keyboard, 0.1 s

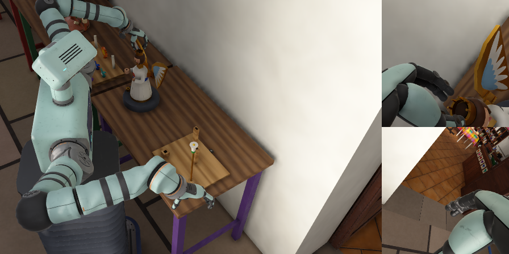R 64 943 587, 0 100 0, 99 0 15, 81, tips 13 -10 103, 18 89 104, 3 90 105. L -175 1100 1546, 0 100 0, -91 0 -42, 30, tips 12 -18 105, 20 -60 105, 6 -61 105. Base. Camera 1433, 5 73 69, 100 -6 0

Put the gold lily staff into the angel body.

L> d11 r9 s15 k1 e1 z20
